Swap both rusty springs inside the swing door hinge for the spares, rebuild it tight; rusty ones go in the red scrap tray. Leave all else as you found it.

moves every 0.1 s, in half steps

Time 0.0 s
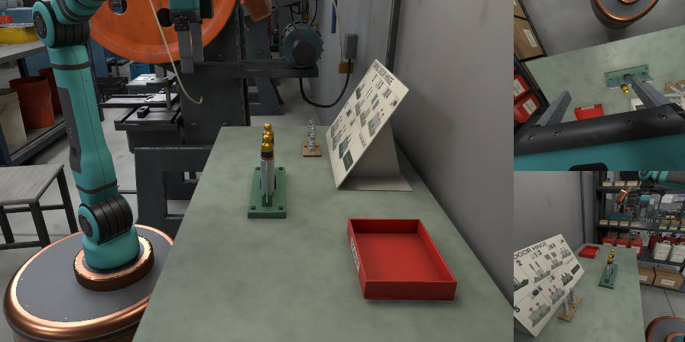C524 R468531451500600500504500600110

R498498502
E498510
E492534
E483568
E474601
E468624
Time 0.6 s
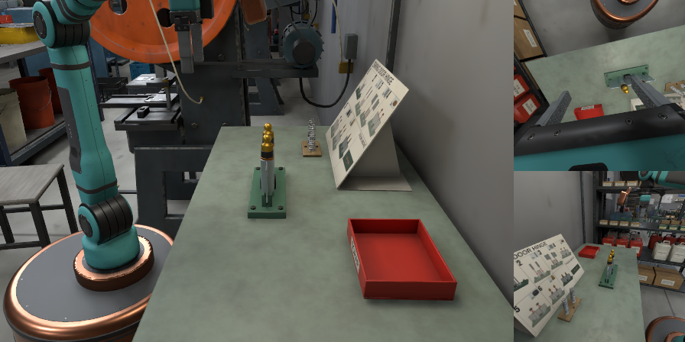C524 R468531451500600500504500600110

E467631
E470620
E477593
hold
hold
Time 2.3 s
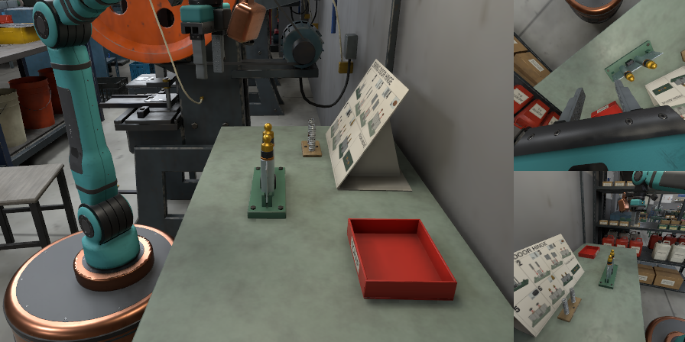C524 R476537456500600500550500587055

R561542539500630500500
R560544538500634500500
R561546539500634500500
R559546538500634500500
R559548537500634500500
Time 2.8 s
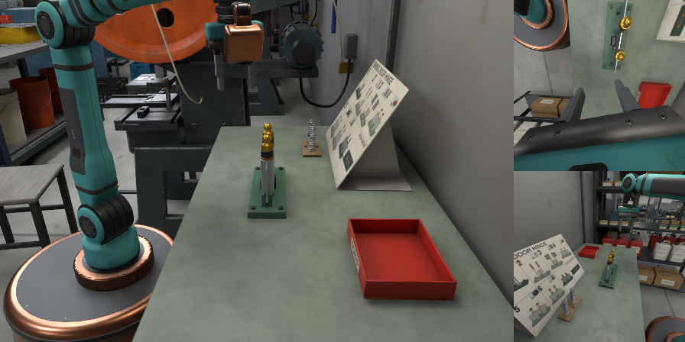C524 R489546464500600500599500515055

R557550537500634498500
R555552534500634498500
R550554534500634498500
R545556529500634500500
R535552525500634500500
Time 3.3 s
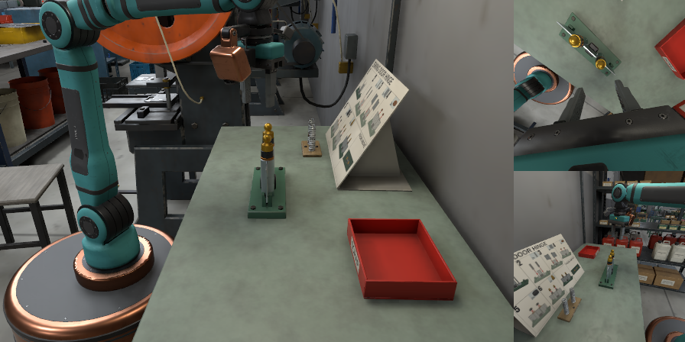C524 R500557470500600500572500431055

R525546518500632500500
R515536511500620500500
R508526506501604498500
R503518503501578498500
R500512502500556500500
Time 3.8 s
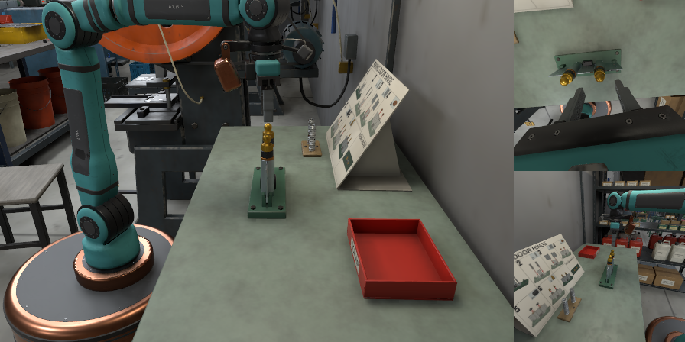C524 R504565472500600500502500400055

R498506502500532500500
R498502502
hold
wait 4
R496496502
hold
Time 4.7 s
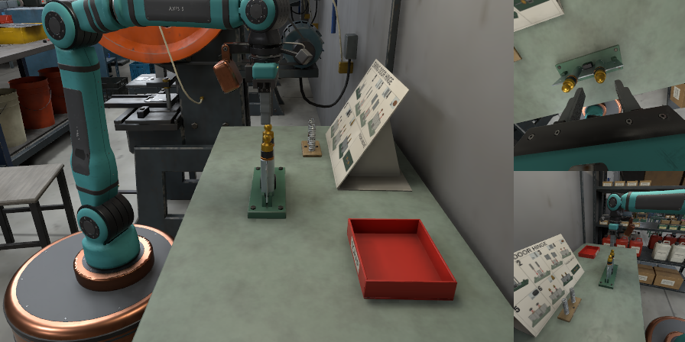C524 R504566472500600500488500401055

R496494502
R496496502
hold
hold
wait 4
R498528500500508500487
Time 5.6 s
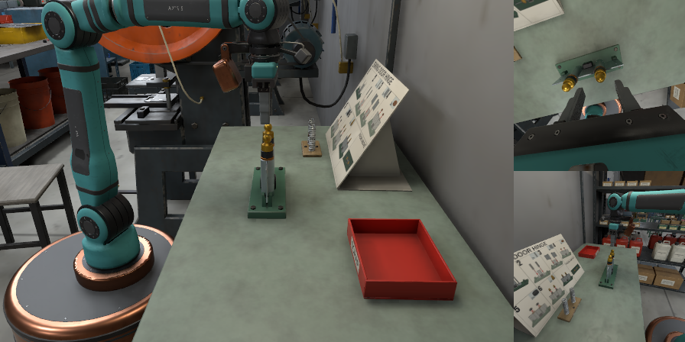C524 R503566473500600500488500401055

R498558498500514500500
R498584496500516500500
R498588498502512500500
R498572500
R498550502
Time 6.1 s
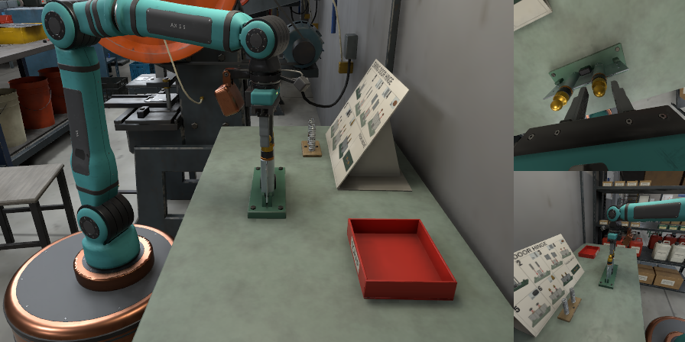C524 R503581472500600501480501402042

R498526502
hold
hold
R498498500
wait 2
R498498502498500500460
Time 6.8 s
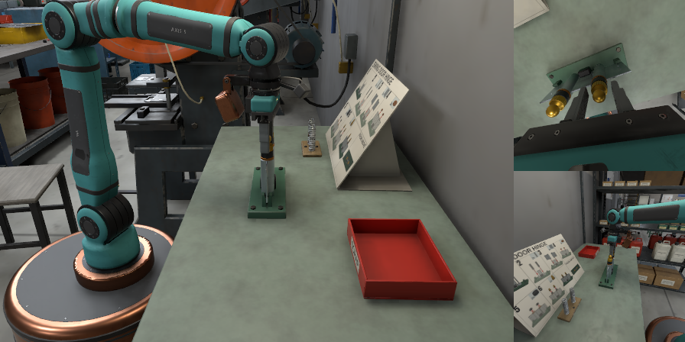C524 R503583472500600501480501402042

R498498502498500500460
R498498502500500500472
hold
R498498502500476500500
R498498502500432500500
